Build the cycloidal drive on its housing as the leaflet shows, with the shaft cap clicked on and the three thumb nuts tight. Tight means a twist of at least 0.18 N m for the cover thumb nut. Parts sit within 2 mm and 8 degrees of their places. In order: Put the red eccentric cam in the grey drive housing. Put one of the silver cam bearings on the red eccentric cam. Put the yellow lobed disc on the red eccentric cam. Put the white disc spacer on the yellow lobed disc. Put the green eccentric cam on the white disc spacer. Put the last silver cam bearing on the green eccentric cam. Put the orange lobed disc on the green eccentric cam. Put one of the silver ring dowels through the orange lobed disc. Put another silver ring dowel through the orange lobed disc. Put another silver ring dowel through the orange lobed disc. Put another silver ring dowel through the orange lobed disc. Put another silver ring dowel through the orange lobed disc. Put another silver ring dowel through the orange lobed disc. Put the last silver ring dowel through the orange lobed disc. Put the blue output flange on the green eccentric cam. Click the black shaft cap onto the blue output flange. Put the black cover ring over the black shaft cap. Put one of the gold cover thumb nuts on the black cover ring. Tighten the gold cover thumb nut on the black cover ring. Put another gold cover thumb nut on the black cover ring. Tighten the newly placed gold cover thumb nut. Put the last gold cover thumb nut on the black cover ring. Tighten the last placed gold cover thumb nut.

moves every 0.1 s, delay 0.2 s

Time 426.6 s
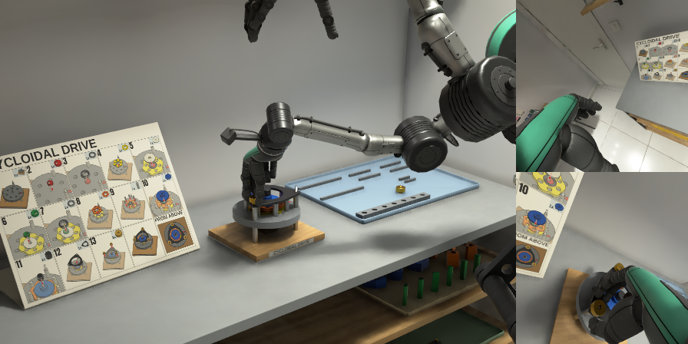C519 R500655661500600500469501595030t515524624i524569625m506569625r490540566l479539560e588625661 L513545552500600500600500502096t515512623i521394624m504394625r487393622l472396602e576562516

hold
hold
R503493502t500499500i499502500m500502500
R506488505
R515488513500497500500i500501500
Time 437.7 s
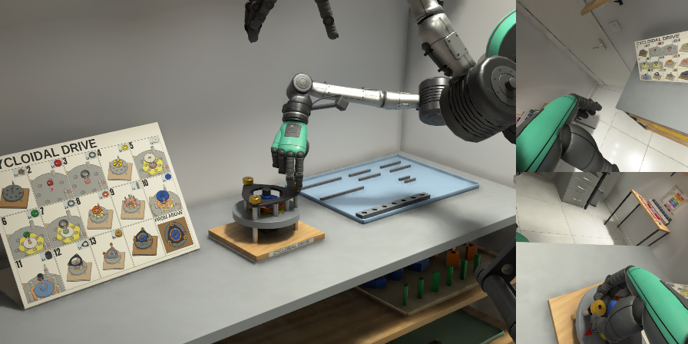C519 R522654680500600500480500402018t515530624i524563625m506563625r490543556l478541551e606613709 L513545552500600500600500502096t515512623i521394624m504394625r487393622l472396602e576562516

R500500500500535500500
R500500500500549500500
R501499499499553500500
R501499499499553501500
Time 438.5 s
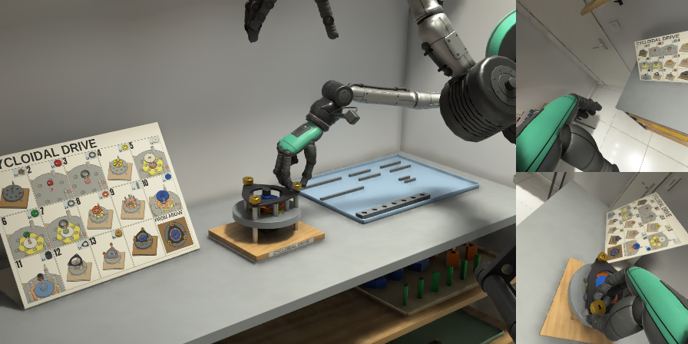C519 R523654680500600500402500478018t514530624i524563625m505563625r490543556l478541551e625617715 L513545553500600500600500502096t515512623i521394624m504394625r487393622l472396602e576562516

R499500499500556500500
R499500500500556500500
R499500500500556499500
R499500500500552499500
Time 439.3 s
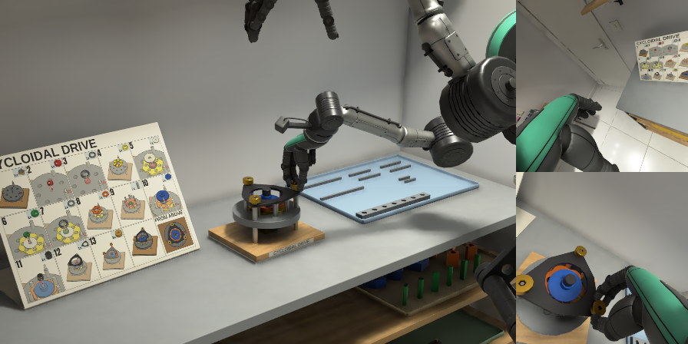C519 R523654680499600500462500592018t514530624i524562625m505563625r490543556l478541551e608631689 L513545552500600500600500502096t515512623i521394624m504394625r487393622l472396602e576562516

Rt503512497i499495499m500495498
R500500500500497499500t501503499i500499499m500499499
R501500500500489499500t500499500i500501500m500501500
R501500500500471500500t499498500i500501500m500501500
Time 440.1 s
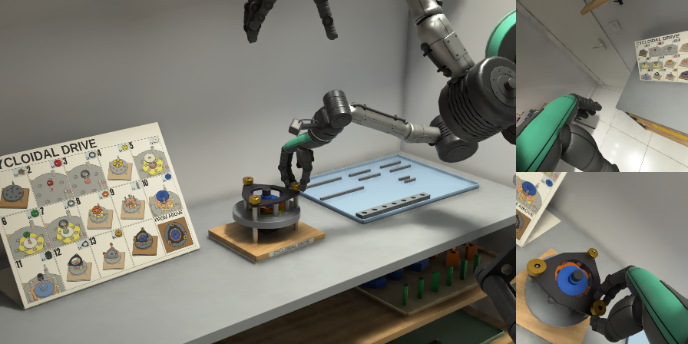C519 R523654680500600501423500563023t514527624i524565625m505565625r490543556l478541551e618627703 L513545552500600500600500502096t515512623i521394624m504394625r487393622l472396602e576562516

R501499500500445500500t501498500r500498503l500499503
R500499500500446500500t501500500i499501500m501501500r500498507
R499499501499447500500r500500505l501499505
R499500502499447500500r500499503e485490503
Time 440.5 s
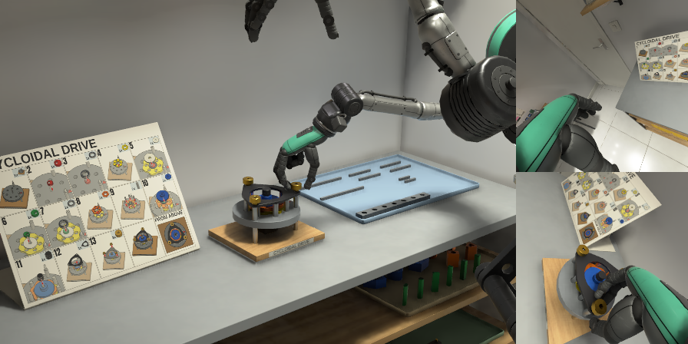C519 R523654680501600501401501488029t514524624i524568625m505569625r490542558l478540553e624615716 L513545552500600500600500502096t515512623i521394624m504394625r487393622l472396602e576562516

R499499502499447500500r500500502l500500503
R499500501499446500500r500500502l500500502
R499499500500445500500r500500502
R499500499500444500500r500500502l501500502
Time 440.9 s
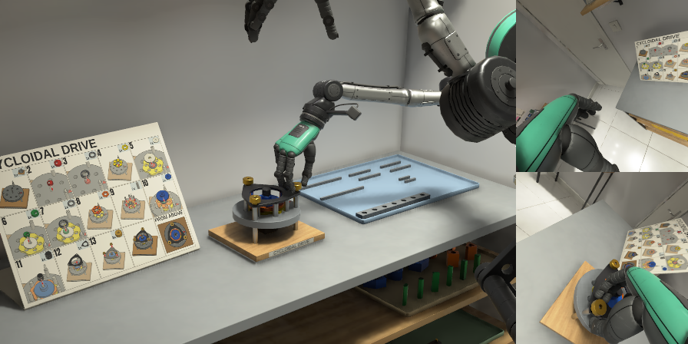C519 R523654681500600501438501422029t515525624i523568625m506569625r490541563l478540557e615612714 L513545553500600500600500502096t515512623i521394624m504394625r487393622l472396602e576562516

R499499499500444499500
R500499499500444499500r500499501
R500499499501447499500l500499501
R500499499501465499500
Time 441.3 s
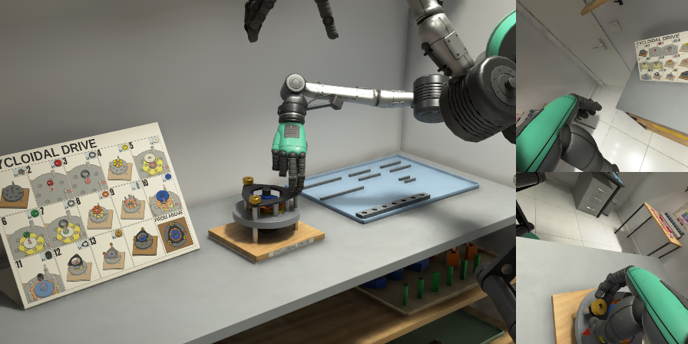C519 R522654680499600500515500401029t515525624i523568625m506569625r490541565l479540559e595609704 L513545553500600500600500502096t515512623i521394624m504394625r487393622l472396602e576562516

R500498500501486499500
hold
hold
R500500499500501500500t500502500i500499500m500498500
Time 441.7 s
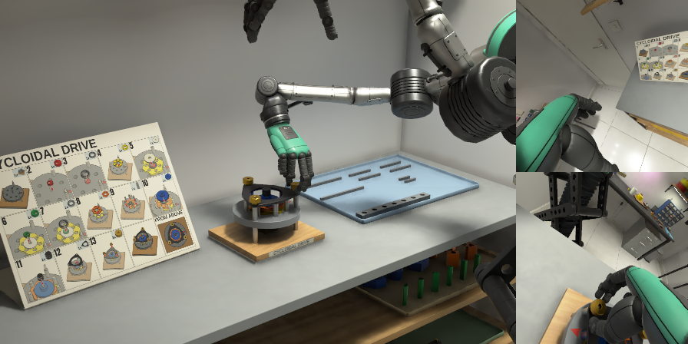C519 R522654680500600500554500416029t515525624i523568625m506569625r490540566l478539560e588605698 L513545552500600500600500502096t515512623i521394624m504394625r487393622l472396602e576562516

R500500499500503500500t500505500i500496500m500495500
Rm500495500
Rt500505500i500496500m500495500
R500499500500503500500t500504500i500498500m500495500
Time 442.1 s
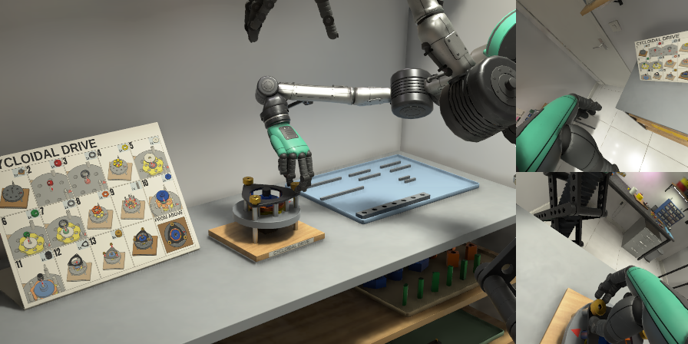C519 R522654680500600500551500414024t515527624i523566625m506566625r490540566l478539560e588606699 L513545552500600500600500502096t515512623i521394624m504394625r487393622l472396602e576562516

R500499500500510500500t500501500i501500500m500499500
R501500500500527500500t501506498i500497499m500497498r500500499l501500499
R501500501500544500500t502513496i499494498m500494497r500500497l501500497
R501499501499553500500t503518494i498492497m500492496
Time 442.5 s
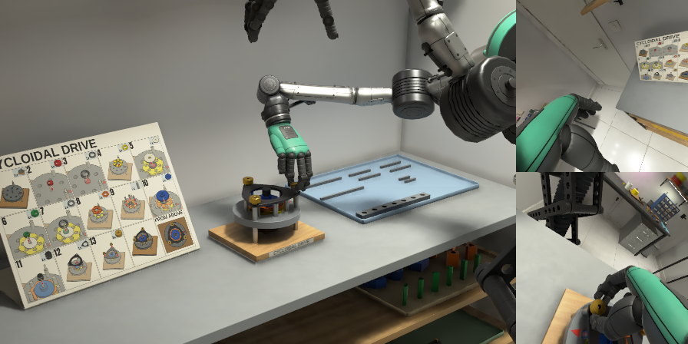C519 R522654680500600500541500409021t514529625i524565625m506564626r490540566l478539560e592608702 L513545552500600500600500502096t515512623i521394624m504394625r487393622l472396602e576562516

R502499501499555501500t503516495i498493498r500500497
R502498500499555501500t503516495i499492498r500500497l501501497
R502498499499555501500
R502498499499554501500t504515496m499492497r500500497
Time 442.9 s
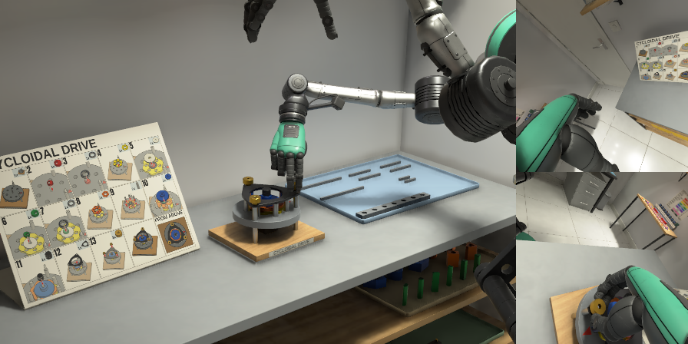C519 R522654681501600501467501406017t514531624i523565625m507563625r490540563l479539557e611613712 L513545553500600500600500502096t515512623i521394624m504394625r487393622l472396602e576562516

R502498498499552501500r500501497l500500498
R501498498499552501500
R501498497499552501500t505515495r500501497l500500498
R501498497500553501500
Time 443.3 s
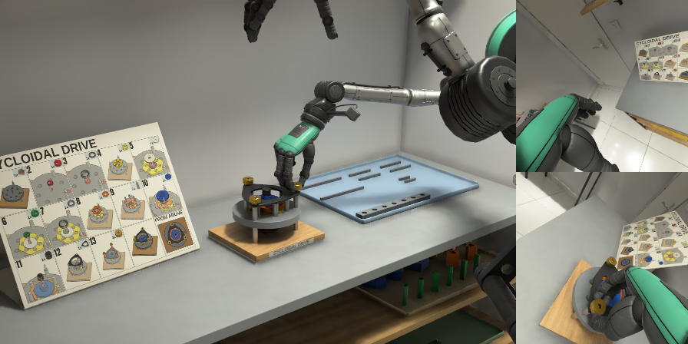C519 R523654681501600500410501457017t513531624i524564625m506562625r490540559l479540554e624613718 L513545553500600500600500502096t515512623i521394624m504394625r487393622l472396602e576562516

R501498498500555501500
R500498498500555501500t505515495i498491497r500501499l500501499
R500498498500555500500
R499498498500556500500
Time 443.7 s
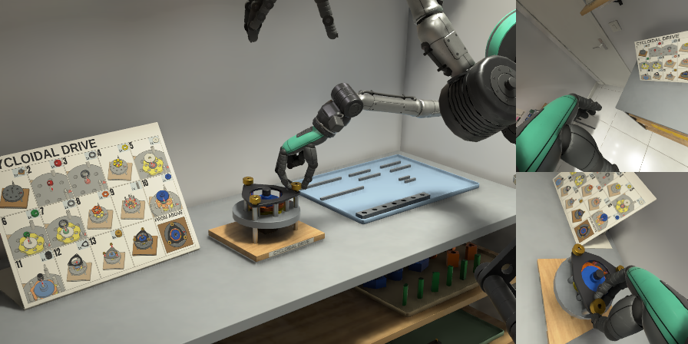C519 R523654681500600500406500533017t514531624i524564625m506562625r490541557l479540552e621623708 L513545553500600500600500502096t515512623i521394624m504394625r487393622l472396602e576562516

R499499498500554500500r499501499l500501499
R499498498501537500500
R499498498501516500500m500495498r499501499
hold
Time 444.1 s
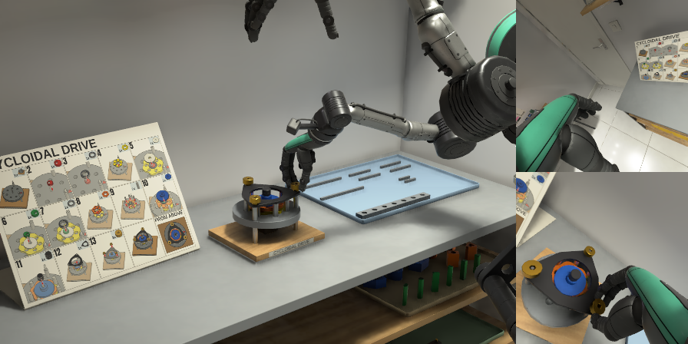C519 R523654680500600499455501590017t514531624i524564625m506561625r490542556l478541551e608630692 L513545552500600500600500502096t515512623i521394624m504394625r487393622l472396602e576562516

hold
R499498499500497499500t504514496i499492498m500495498
R499499499500491499500t502506498i499497499m500498499
R499499500500473500500t500499500i500501500m500501500e517493524
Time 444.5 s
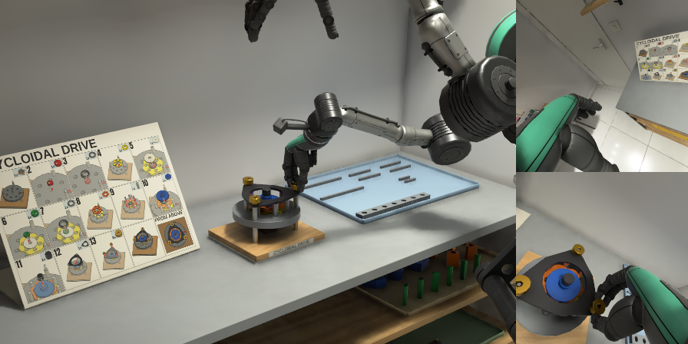C519 R523654680500600500461500592017t514531624i524564625m506561625r490542556l478542551e607630692 L513544553500600500600500502096t515512623i521394624m504394625r487393622l472396602e576562516

R499498500501455500500
R499498499501446500500t500498500i500502500m500502500
R500499499500444500500t500498500i500502500m500502500
R500500499499444500500t500497500i500503500m500503500
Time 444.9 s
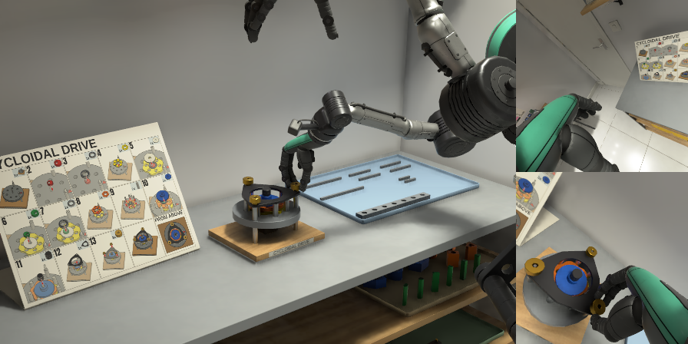C519 R523654680501600501424500565021t515529624i524566625m506563625r490542556l478542551e617625704 L513545552500600500600500502096t515512623i521394624m504394625r487393622l472396602e576562516

R500500499499445500500i500501500
R500499501500446501500t500499500
R500499501500447501500i500499500e497473517
R499499502499448500500t500499500i500500501m500502500r500500503l500499503
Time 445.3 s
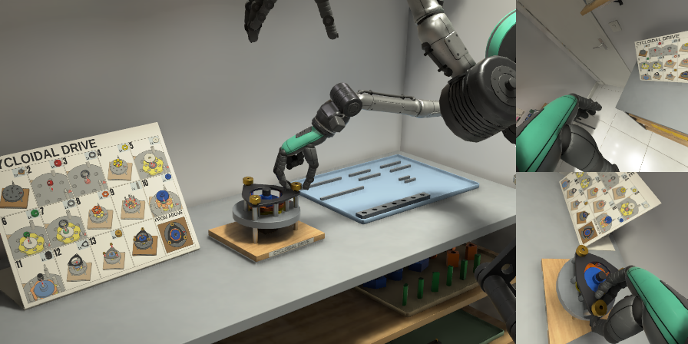C519 R523654680501600501401501489026t515526624i524568625m506566625r490542556l478542551e624613717 L513545552500600500600500502096t515512623i521394624m504394625r487393622l472396602e576562516

R499499502499449500500i500501500r500499503
R499500501499448500500m501502500r500498507l501498506
R499500500500447500500r500500504l501499504
R499500500500445499500r500499503l500500503
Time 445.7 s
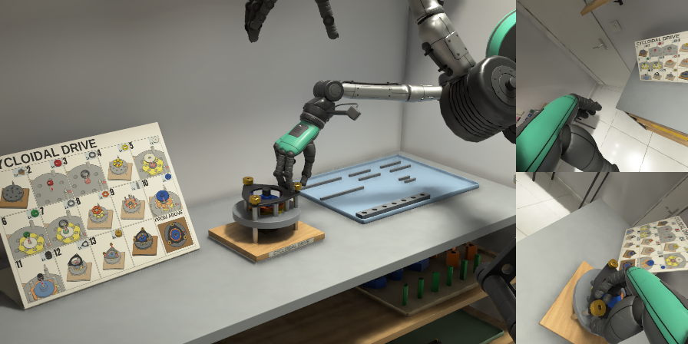C519 R523654680500600501436501424028t514525624i524568625m506568625r490542558l478541553e616610716 L513545553500600500600500502096t515512623i521394624m504394625r487393622l472396602e576562516

R500500499500444499500r500500502l500500502
R500500498500444499500
R500500499501445499500r500500502
R500499499501461499500r500500502l501500501
